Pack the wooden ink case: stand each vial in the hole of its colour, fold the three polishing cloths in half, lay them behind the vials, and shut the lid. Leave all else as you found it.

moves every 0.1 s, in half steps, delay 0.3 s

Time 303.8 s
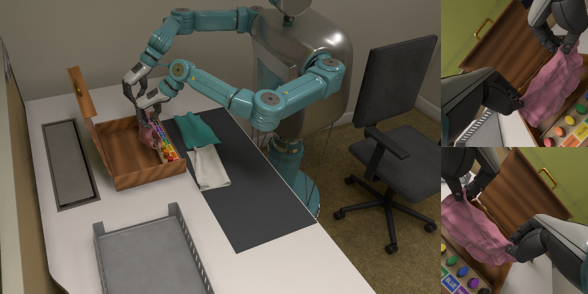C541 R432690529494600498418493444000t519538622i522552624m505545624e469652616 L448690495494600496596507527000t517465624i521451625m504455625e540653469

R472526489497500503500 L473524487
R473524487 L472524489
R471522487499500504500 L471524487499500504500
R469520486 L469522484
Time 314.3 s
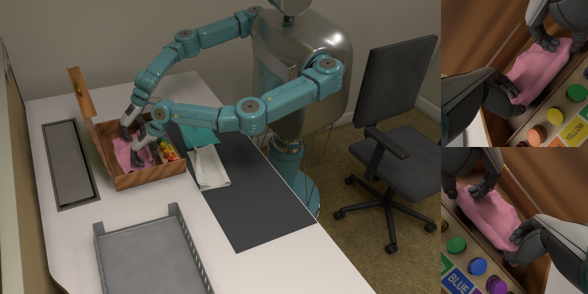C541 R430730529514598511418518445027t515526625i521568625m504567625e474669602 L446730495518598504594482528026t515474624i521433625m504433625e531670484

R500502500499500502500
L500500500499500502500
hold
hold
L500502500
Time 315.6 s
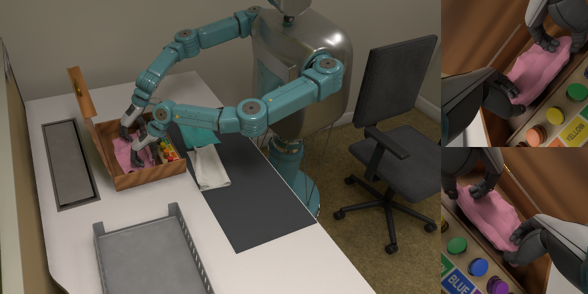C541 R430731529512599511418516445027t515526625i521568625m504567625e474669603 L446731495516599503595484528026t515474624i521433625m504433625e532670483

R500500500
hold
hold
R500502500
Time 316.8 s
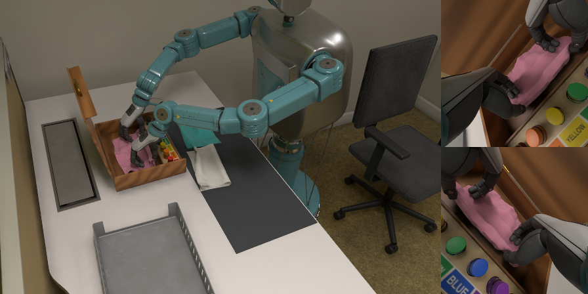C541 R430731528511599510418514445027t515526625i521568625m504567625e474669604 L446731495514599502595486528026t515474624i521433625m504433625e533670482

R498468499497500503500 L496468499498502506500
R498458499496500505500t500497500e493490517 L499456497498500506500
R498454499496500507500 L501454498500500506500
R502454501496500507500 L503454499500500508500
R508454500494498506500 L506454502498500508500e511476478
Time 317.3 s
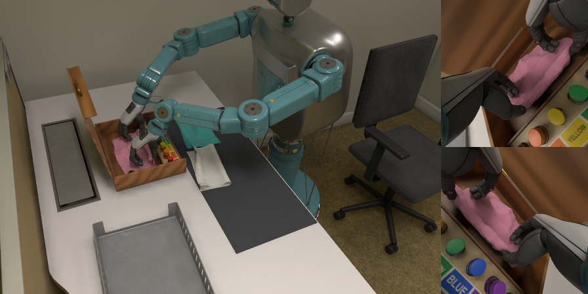C541 R429728528510599508418513445031t515524625i521570625m504570625e473668605 L445728494512599501595488528032t515477624i521430625m504430625e533669481

R511456504496500507500 L512456502498500508500e514476475
R515456505496500507500 L516458503498500508500
R522460503496500507500 L523460501498500508500
R527464500496500505500 L529466501498500506500
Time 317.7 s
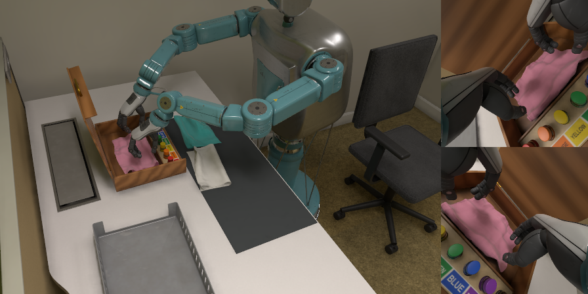C541 R430718528505600505418507444034t515523625i521572625m504571625e471665609 L446718494507600500596494528034t515478624i521429625m504429625e535665476

R536474499497500503500 L536474499499502504500
R541484496 L541484496
R544490495 L544490495500500500500
R546492493 L545494495
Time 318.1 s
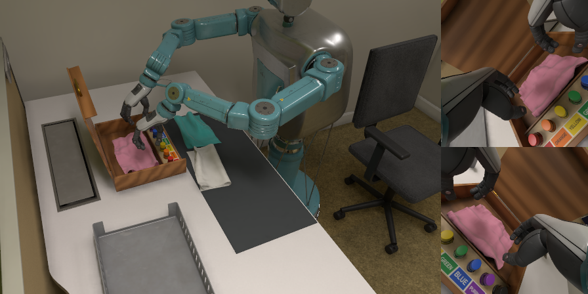C541 R434709529500600502417501444034t515523625i521572625m504571625e469661614 L450710495501600499596499528034t515478624i521429625m504429625e540662470

R544494495 L544494495
R539494496 L539494496
R533494496 L532494498e522492482
R526496498 L524496497e517492486
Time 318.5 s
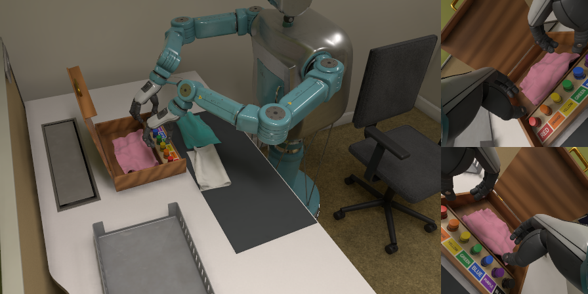C541 R443707528499600501417500444034t515523625i521572625m504571625e469660615 L459707494500600498596501528034t515478624i521429625m504429625e546662464

L513498498
hold
hold
R500500500
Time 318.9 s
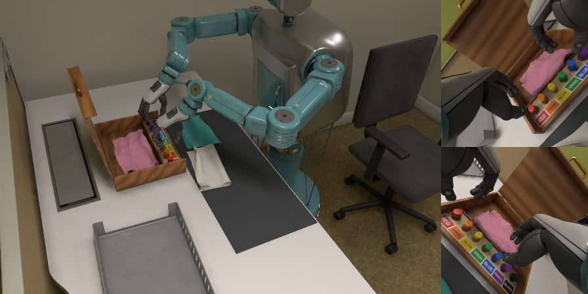C541 R450706527499600501417500444034t515523625i521572625m504571625e469660614 L466705493500600498596501528034t515478624i521429625m504429625e551661460

hold
hold
L484502497499500502500t500493500i500505500m500506500
L470506495498500506500t500488500i500511500m500512500
L460508494498500508500t500494500i500506500m500505500
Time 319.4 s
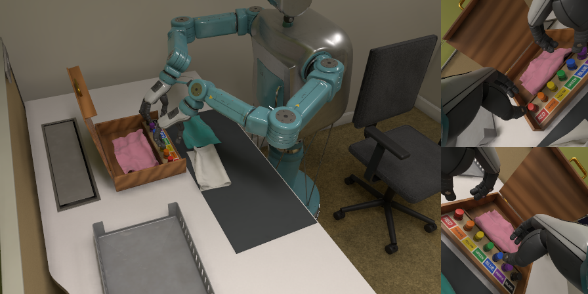C541 R451706527499600501417500444034t515523625i521572625m504571625e469660614 L467706493500600498596500528034t515478624i521429625m504429625e552661459

L454510494498500508500t501491498i500505499m500503499
L452510493500500508500t500499500i500502500m500503500
L452510491497500510500t500496499i500503499m500502499
L452510491497500510500t501486495i500510497m500506498
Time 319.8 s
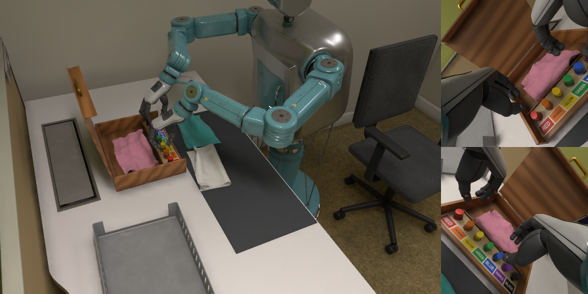C541 R451706527499600501417500444034t515523625i521572625m504571625e469660614 L459707492496600497596505528016t515468624i521437625m504437625e548662462

L452510493497500510500t499500500i500501500m500502500
L454512492497500510500t500498500i500501500m500501500e479504521
L455514490497500510500t501490497i500506498m500504499e481504521
L456518486497500510500t500502501i500498501m500500501
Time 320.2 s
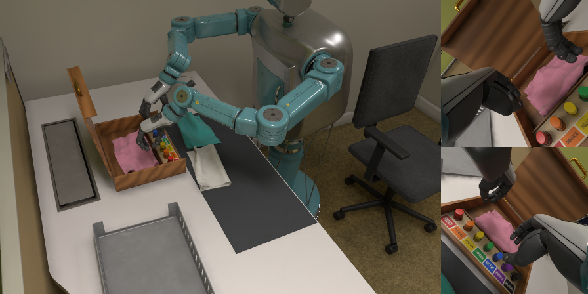C541 R451706527499600501417500444034t515523625i521572625m504571625e469660614 L450709490491599496596510527002t516459622i521444623m504441624e544664466

L458522487500500508500t500495498i500503499m500503499
L460526487498500508500t499509503i500496502m500497501
L460526487497500510500
L462526486497500510500
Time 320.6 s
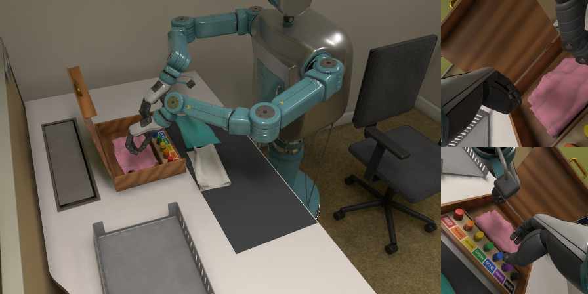C541 R451705527499600501417500444034t515523625i521572625m504571625e469660614 L440712488485599494595517527000t516459622i521444624m504443625e540665471

L463528484497500510500
L468534488498500508500
L475538492498500506500
L485542495
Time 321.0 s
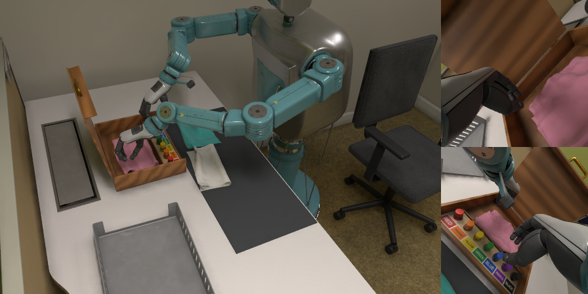C541 R451706527499600501417500444034t515523625i521572625m504571625e469660614 L431718485479597492594522527009t515465624i521441625m504441625e536669476

L492540498
L498532499
L500526500
Lm500498501
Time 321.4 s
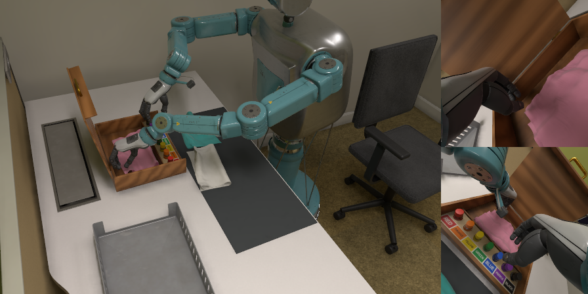C541 R451705527499600501417500444034t515523625i521572625m504571625e469660614 L427727483476597491593526527009t515466625i521441625m504442625e532674484

L501508498
Lm500498501
hold
hold
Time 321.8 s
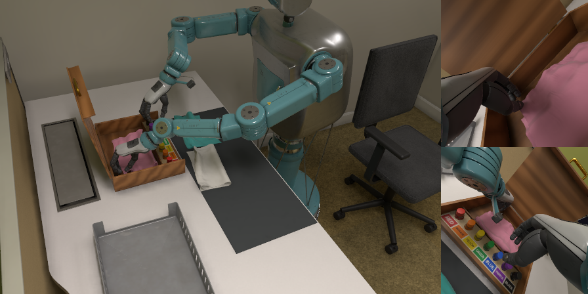C541 R451706527499600501417500444034t515523625i521572625m504571625e469660614 L427730483475596491593526526010t515466625i521441625m504442625e532676485

Lm500499500
hold
L500500500499500502500
L500500500498500506500
L500502500498500506500
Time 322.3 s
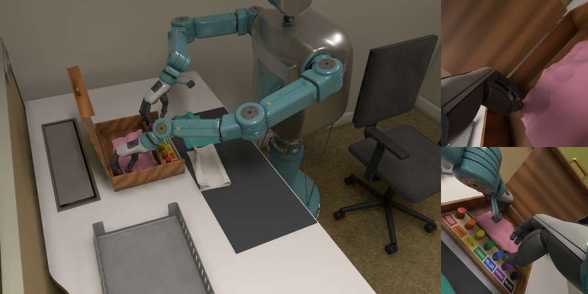C541 R451706527499600501417500444034t515523625i521572625m504571625e469660614 L427730483476597491593526527010t515466625i521441625m504440626e532676485

L500502500500500506500m500501500
L500502500500500508500
L500502500498500508500
L500502500498500506500e504502493
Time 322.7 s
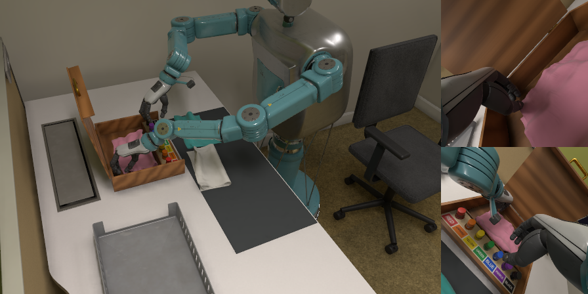C541 R451706527499600501417500444034t515523625i521572625m504571625e469660614 L427731483472596490592529526011t515466625i521441625m504440626e533676484

L500502500498500506500e504500493
L500502500498500506500
hold
hold
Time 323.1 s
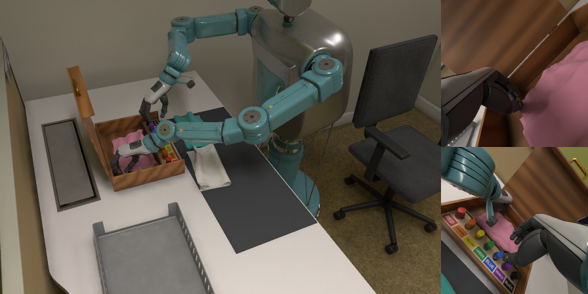C541 R451706527499600501417500444034t515523625i521572625m504571625e469660614 L426731483467594489590534526010t515466625i521441625m504441626e534678483

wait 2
L500502500
hold
L498504499
hold
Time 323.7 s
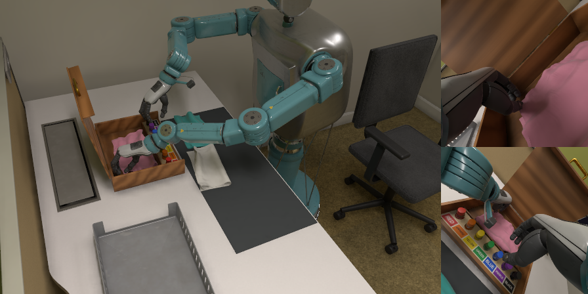C541 R451706527499600501417500444034t515523625i521572625m504571625e469660614 L426731483466593489590536526010t515466625i521441625m504441626e535678482

L498504499
hold
L500504500
hold
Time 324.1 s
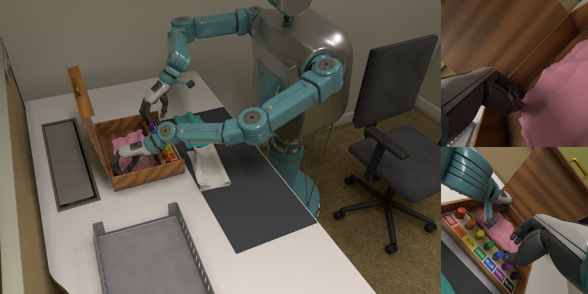C541 R451706527499600501417500444034t515523625i521572625m504571625e469660614 L426732483466593489590536526010t515466625i521441625m504441626e535679483

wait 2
L503504499
L506504500
L508504500t500502500
L508504502
L508504502t500504501
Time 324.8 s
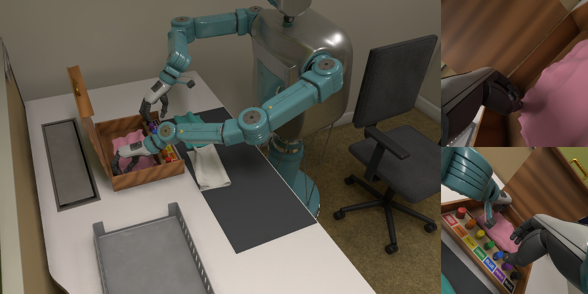C541 R451706527499600501417500444034t515523625i521572625m504571625e469660614 L426732483466593489590536526009t515464624i521441625m504441626e535679483

L508506502
L508506502t500505501
L508506502499500497500
L508506502t500506502
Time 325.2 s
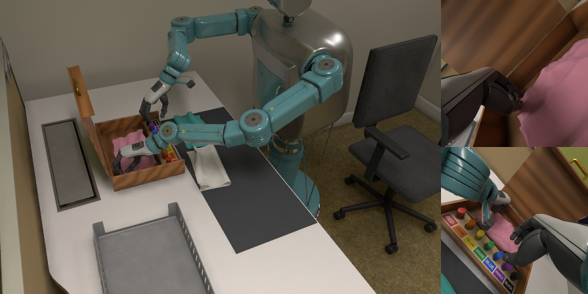C541 R451706527499600501417500444034t515523625i521572625m504571625e469660614 L428732483466593489590536526008t515463624i521441625m504441626e536679482

L510506503t499507502
L510508503t499507502
L508510502t499508502
hold
